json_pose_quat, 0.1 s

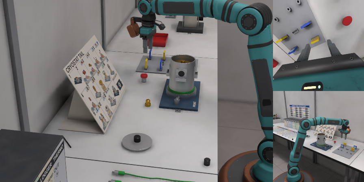R 553 -547 123, 0 0 -100, 56 83 0, 58. Camera 953 1374 827, -16 -89 -44, -99 17 1
{"arm": {"position": [0.553, -0.547, 0.123], "rotation": [0.002, -0.292, -0.956, 0.000], "gripper": 0.058}}

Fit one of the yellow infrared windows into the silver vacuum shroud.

{"arm": {"position": [0.560, -0.574, 0.098], "rotation": [0.001, -0.188, -0.982, 0.000]}}
